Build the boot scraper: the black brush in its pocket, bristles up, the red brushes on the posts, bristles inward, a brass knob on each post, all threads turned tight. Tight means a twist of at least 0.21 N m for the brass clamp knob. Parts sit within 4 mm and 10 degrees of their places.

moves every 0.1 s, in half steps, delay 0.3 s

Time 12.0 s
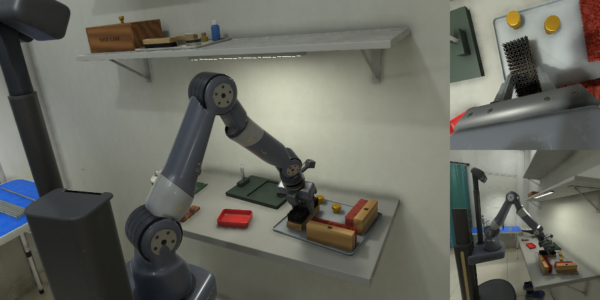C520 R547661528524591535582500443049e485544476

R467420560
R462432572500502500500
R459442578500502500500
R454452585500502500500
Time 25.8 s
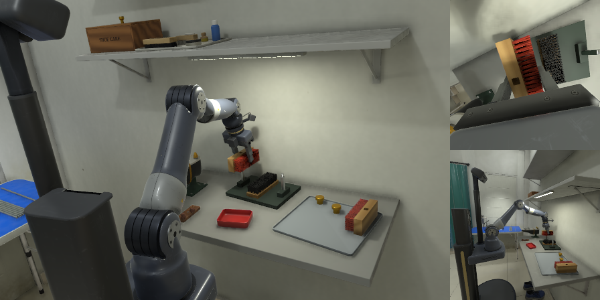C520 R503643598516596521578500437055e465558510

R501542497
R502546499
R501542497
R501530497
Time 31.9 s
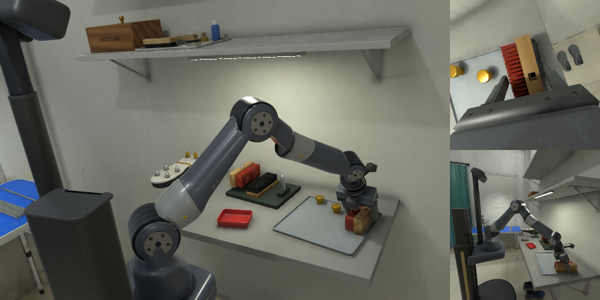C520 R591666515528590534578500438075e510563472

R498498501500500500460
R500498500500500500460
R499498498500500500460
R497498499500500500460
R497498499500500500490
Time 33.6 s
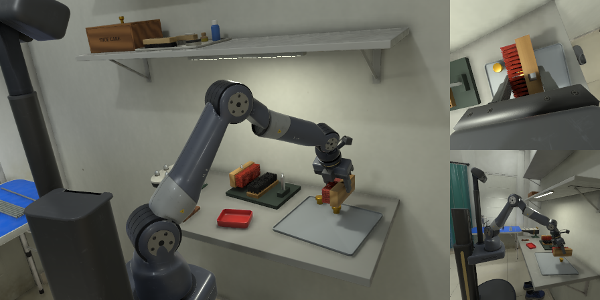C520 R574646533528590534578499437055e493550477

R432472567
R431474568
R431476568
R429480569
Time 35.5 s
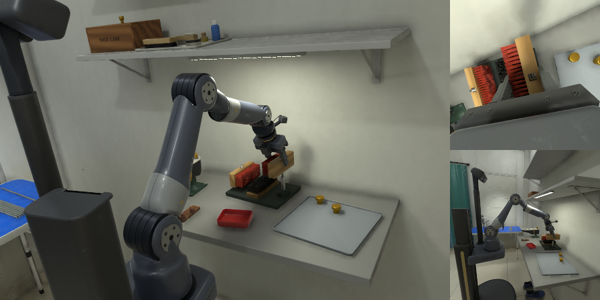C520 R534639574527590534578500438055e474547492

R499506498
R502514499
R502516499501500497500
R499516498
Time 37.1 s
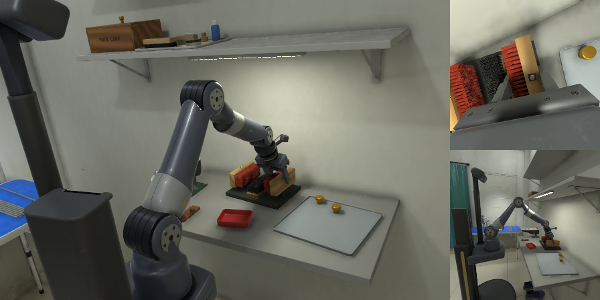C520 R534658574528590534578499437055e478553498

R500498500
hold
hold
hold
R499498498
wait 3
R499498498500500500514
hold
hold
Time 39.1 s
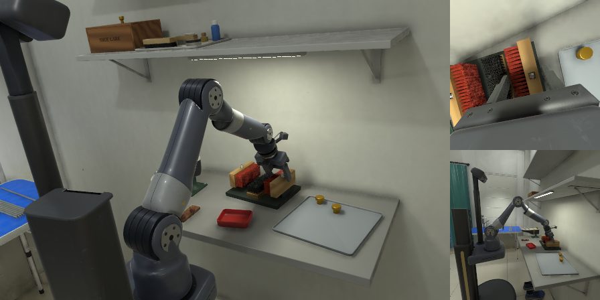C520 R534650573527590534580498440069e477550495

R565482448463428500500
R576524447465426503500
R577550450467426507500
R575558454470426508500
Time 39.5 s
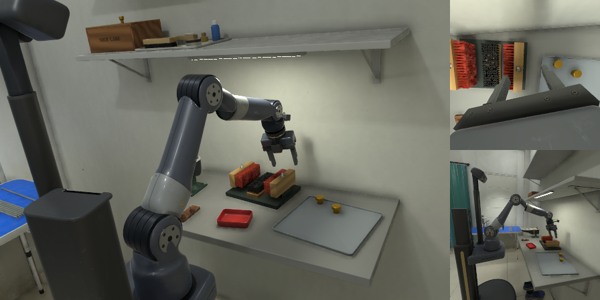C520 R543638564517596521597487480069e481550492

R568560458475432509500
R561560461481440511500
R544550473490464506500
R526534485496486500500
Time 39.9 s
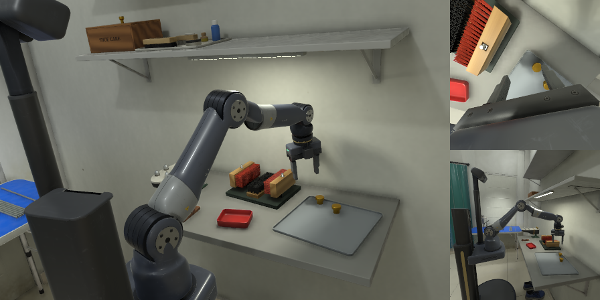C520 R559650554503600505593495536069e497565497

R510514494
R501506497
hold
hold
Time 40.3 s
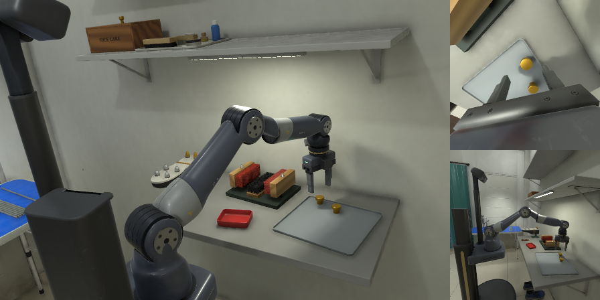C520 R566658550500600499586501551069e503574498

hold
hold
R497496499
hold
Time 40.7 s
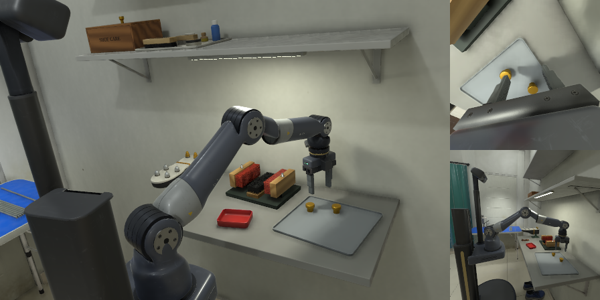C520 R566658550500600499586500551069e503574498

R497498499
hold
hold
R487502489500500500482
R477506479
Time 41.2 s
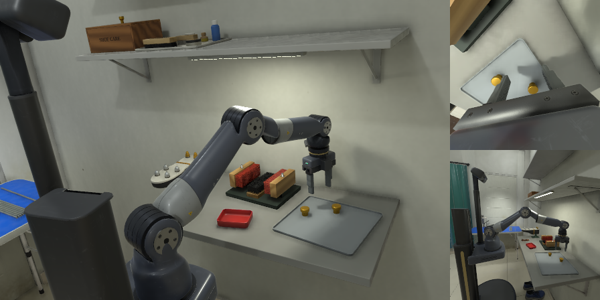C520 R566658550500600499586500551069e503574498

R470508471
R468510467
R465510467
R466510468
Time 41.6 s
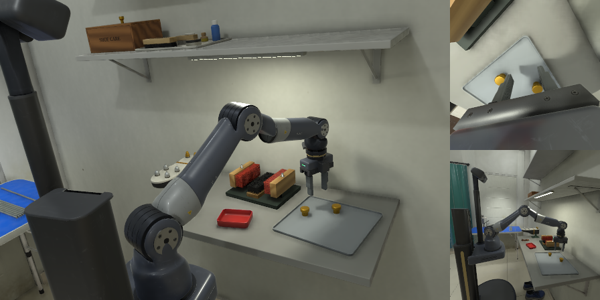C520 R562660546500600499586500551051e501569496

R466512468
R467516470
R471520473
R476524477
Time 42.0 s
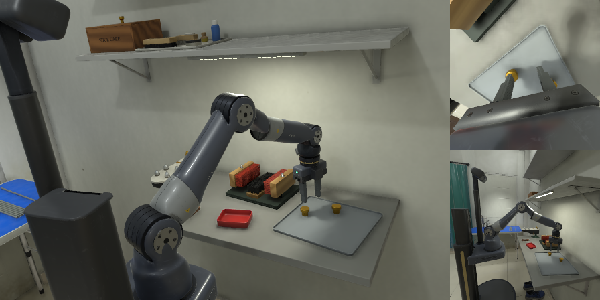C520 R554662540500600499586500551051e497562493

R485524485
R494522494
R499514498
hold
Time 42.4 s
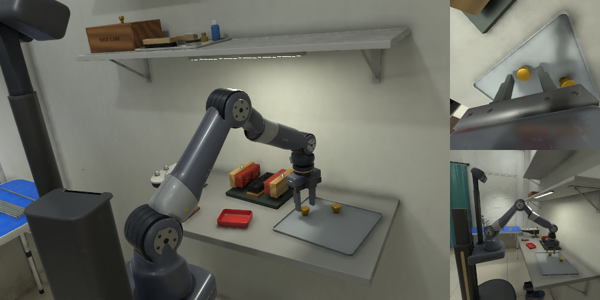C520 R549667535500600500586500551051e495559491

hold
hold
R499498498500500500460
R499498498500500500460
R499498498500500500460
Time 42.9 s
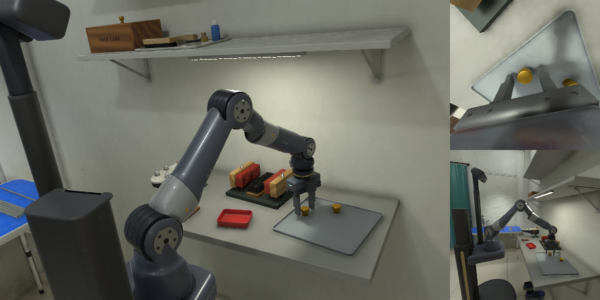C520 R549669535500600499586500551051e496560492

R500498500500500500461
hold
hold
R499488498
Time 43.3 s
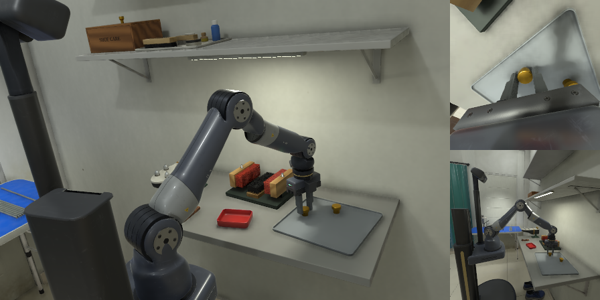C520 R549669535500600499586500551030e496560492

R497470499
R495446503500494500500
R488424511501486502500
R476414527501470502500
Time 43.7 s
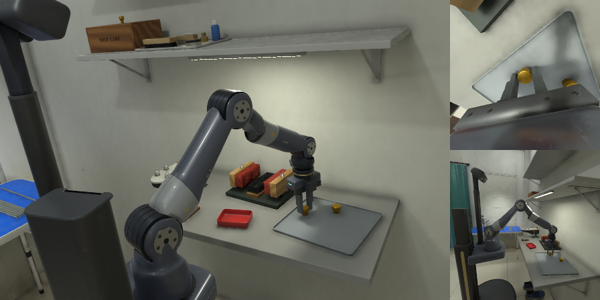C520 R549667535500600499586500551030e495559491

R461422545500446500500
R451436559500430500500
R443450571500424500500
R439466575500422500500
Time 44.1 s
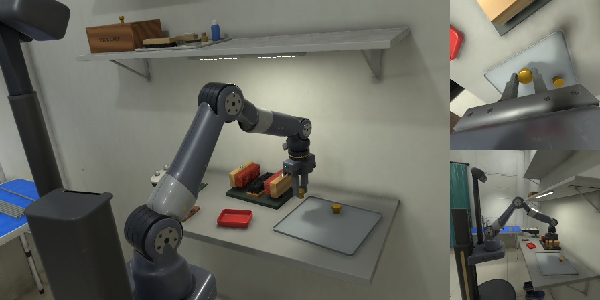C520 R545650541500600499571501570030e488553490

R436476579501422502500
R436484579501422502500
R437490581501422502500
R437494581503422501500
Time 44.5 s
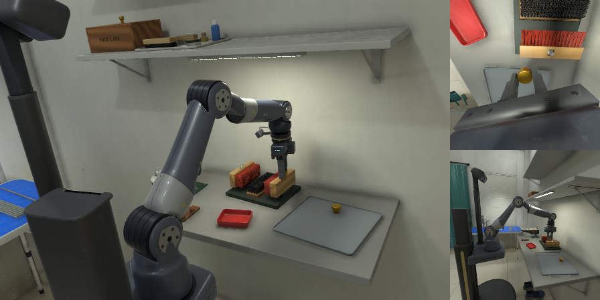C520 R532642558500600499520501598030e482553496

R437496581503422501500
R435496580502422499500
R436498579500424500500
R440500577500432500500
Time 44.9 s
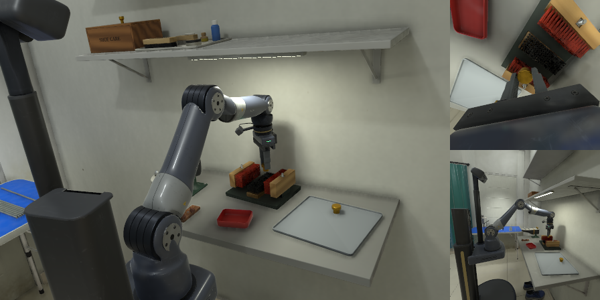C520 R518641576499600499461500592030e477559506

R442504573501446502500
R451506559503464501500
R466508542502484499500
R484506520500496500500
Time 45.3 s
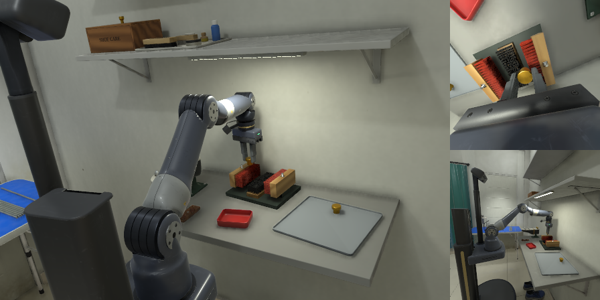C520 R505641594500600499422501562030e472568517

R493504508
hold
hold
hold
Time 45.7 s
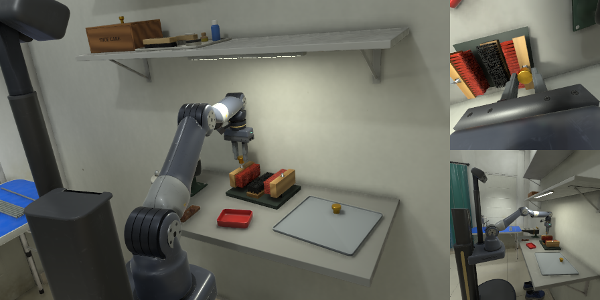C520 R500643600500600499417501556030e470574521

hold
hold
R503498496
hold
R503496496
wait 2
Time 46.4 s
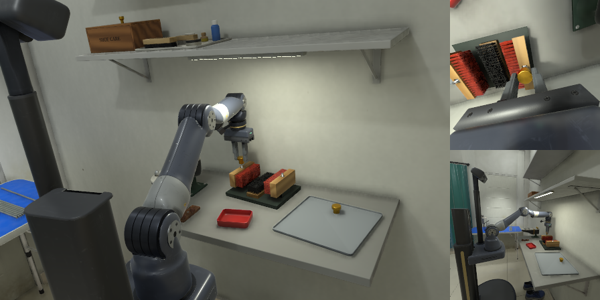C520 R500643600500600499417500556030e470574521

R499500498
R499504498
R499506498
R499508498
R501508497
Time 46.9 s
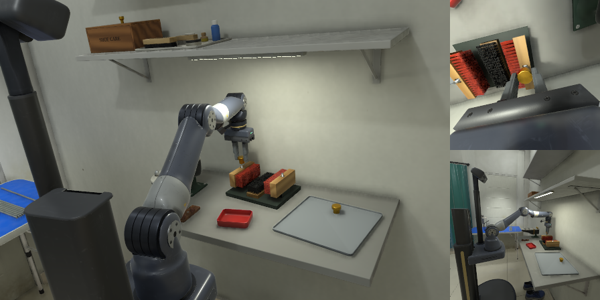C520 R500643600500600499417500556030e470574521

R501508497
R501510497502500499500
R501512497
R501498497500500500500
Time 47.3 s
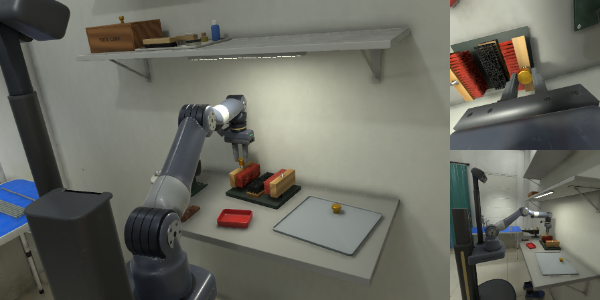C520 R500645600500600499417500556030e470574521

hold
hold
hold
hold
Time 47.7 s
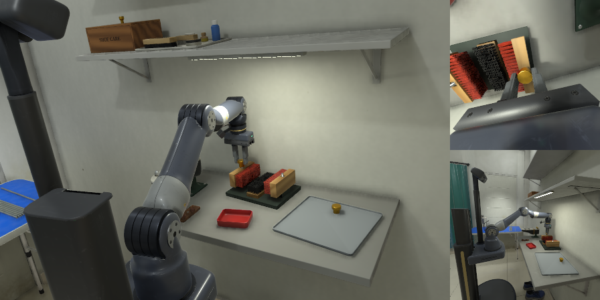C520 R500646600500600499417500556030e470574521

hold
R503498498500508500500
R503498498500546500500
R503498498500588500500
R503498498500608500500
R503498498499612498500
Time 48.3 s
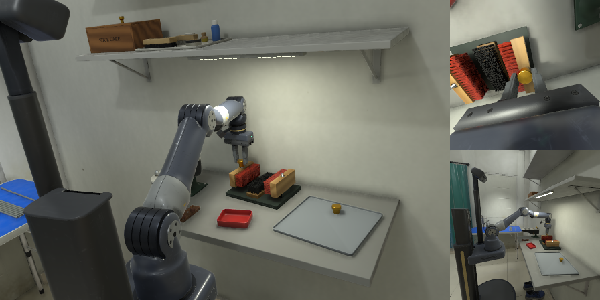C520 R500646600500600499426500567030e470574521

R503500498499614498500
R503500498499612498500
R503500498499612498500
R503500498499612498500
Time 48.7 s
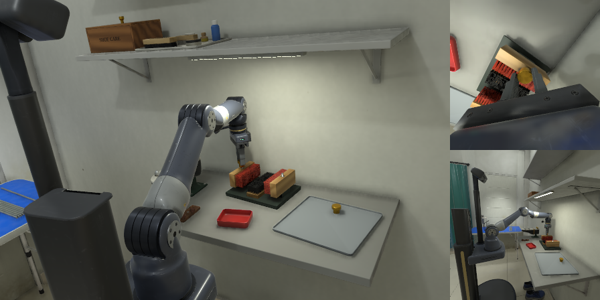C520 R500647600499600500498500600030e470574521

R503500498499612498500
R503500498497612499500
R503500498497612499500
R503500498497612499500
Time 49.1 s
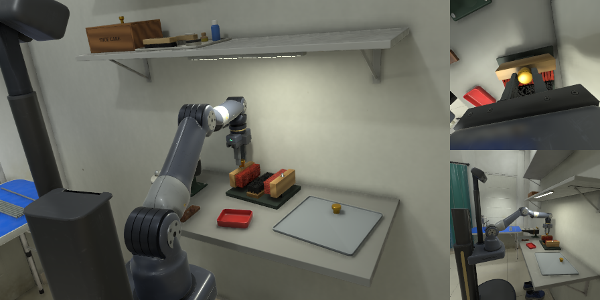C520 R500647600500600500572500569030e470574521

R503500498499612498500
R503500498500612500500
R503500498500610500500
R503500498499612498500
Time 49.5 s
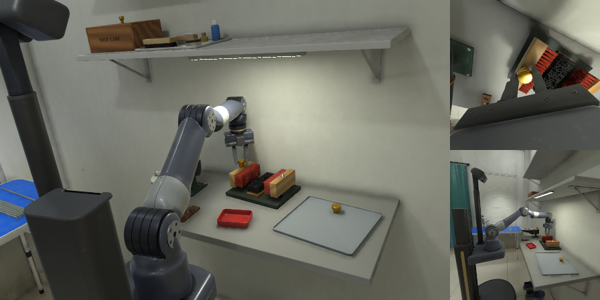C520 R500647600500600499600500492030e470575522

R503500498499612498500
R503500498499614498500
R503500498499612498500
R503500498499612498500
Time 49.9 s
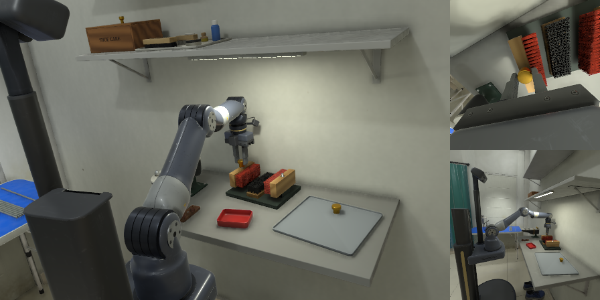C520 R500647600499600499561500421030e470575522

R503500498499612498500
R503500498497612499500
R503500498497612499500
R503500498497612499500
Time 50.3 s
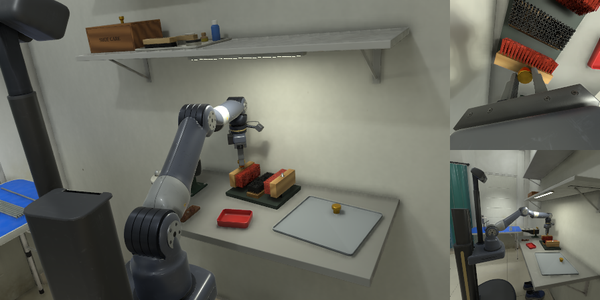C520 R500647600499600500483500401030e470574521

R503500498497612499500
R503500498497612499500
R503500498498612501500
R503500498500604500500
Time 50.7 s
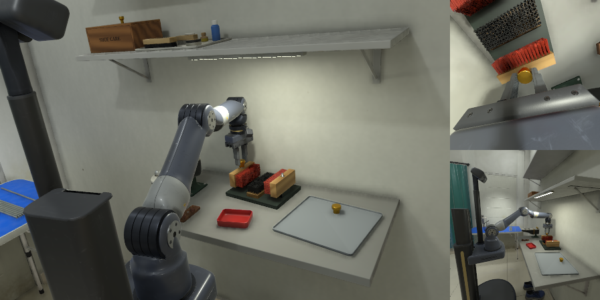C520 R500647600500600500416500446030e470574521

R503500498500564500500
R503500498500524500500
hold
hold
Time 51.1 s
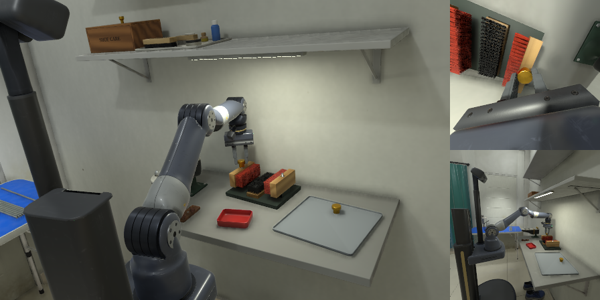C520 R500647600500600500401500512030e470574521

R501498497
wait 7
R501498497500492500510
R501498497500454500508
R502500499500412500500
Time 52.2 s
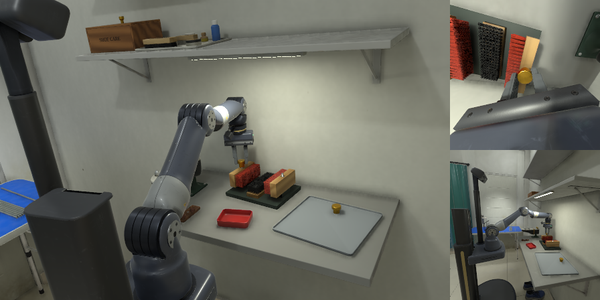C520 R500647600500600500401500515030e470574521

R502500499500394500500
R499500498501390502500
R499498498501388502500
R501498497500390500500
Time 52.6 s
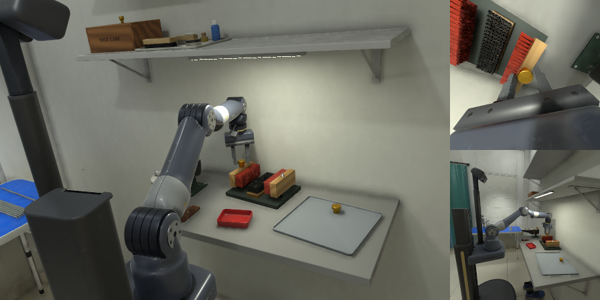C520 R500647600500600500404500471040e470574521

R501498497500390500500
R499498498500390500500
R499498498500390500500
R499498498501390502500
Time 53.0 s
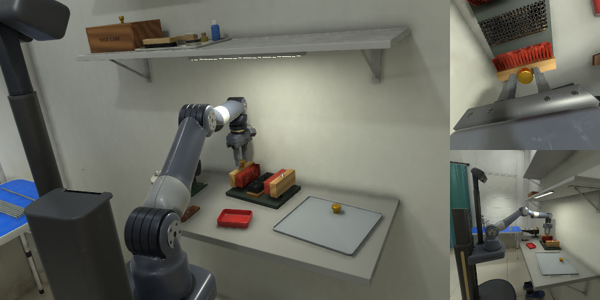C520 R500647600500600499458499409038e470574521

R501498497501390502500
R501498497500390500500
R501498497500390500500
R499498498500390500500
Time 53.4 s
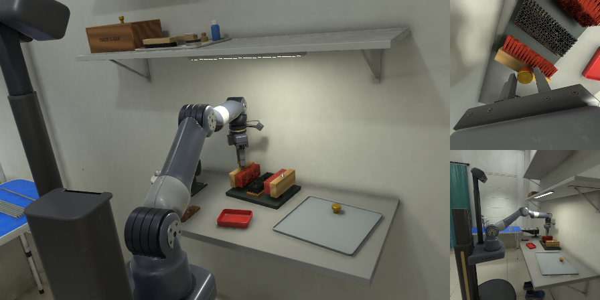C520 R500647600499600499539500408038e470574521

R501498497500390500500
R499498498500388500500
R501498497501388502500
R501498497501388502500
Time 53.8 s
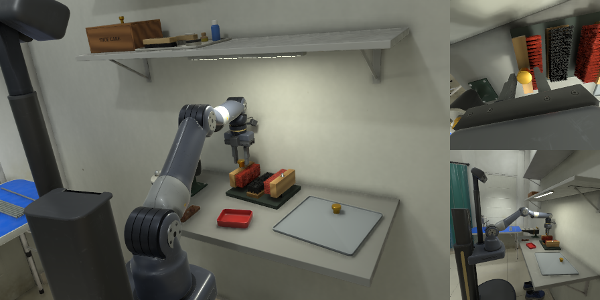C520 R500647600500600499594500467038e470574522

R501498497500388500500
R499498498500390500500
R499500498500390500500
R502500499500390500500
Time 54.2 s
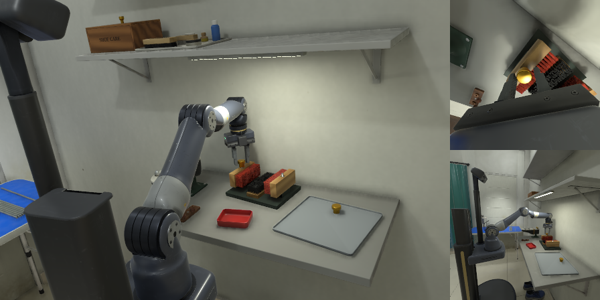C520 R500647600500600499587501549038e470574521

R502498499501390502500
R501498497501390502500
R499498498500390500500
R499498498502388499500
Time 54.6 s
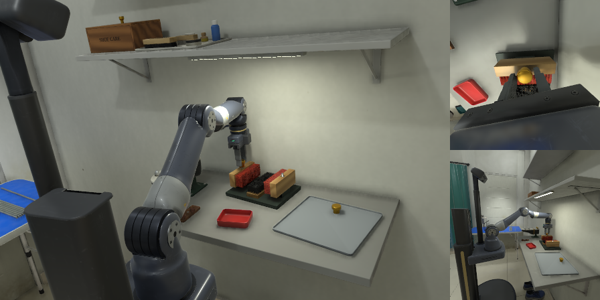C520 R500647600500600499523501597038e470575522

R499498498501388502500
R501498497501398502500
R501500497500436500500
hold
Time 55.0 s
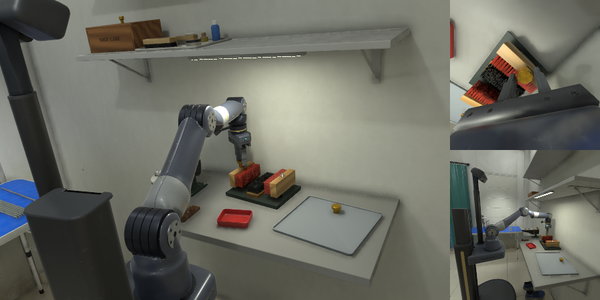C520 R500647600500600500443500582038e470574521

hold
hold
R499498498500546500462
R499498498500592500500
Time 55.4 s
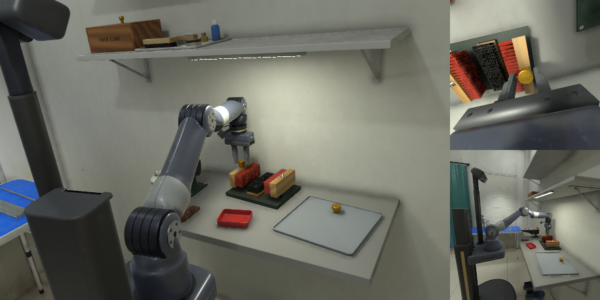C520 R500647600500600499416500554038e470574521

R501498497502608499500
R503498496502610499500
R503498496499610498500
R501498497500610500500
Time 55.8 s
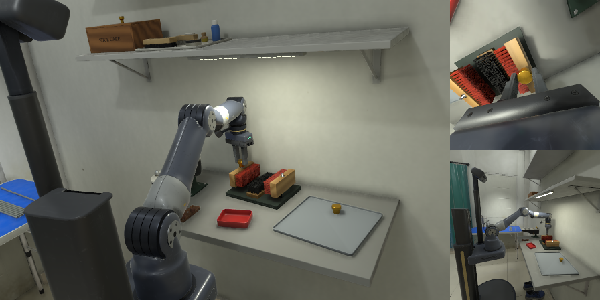C520 R500647600500600499448500585030e470574521

R501498497500610500500
R501498497499610498500
R501498497499610498500
R502498499500612500500
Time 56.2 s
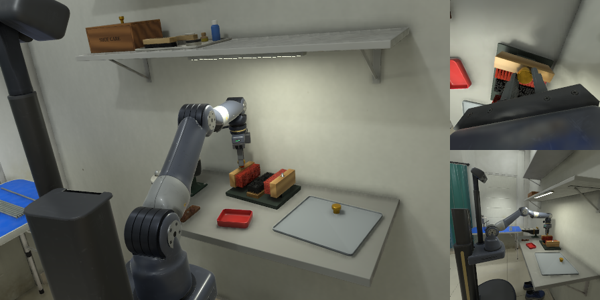C520 R500647600500600500528500596030e470574521

R503498498500610500500
R503498498499612498500
R502498499499612498500
R502498499500612500500
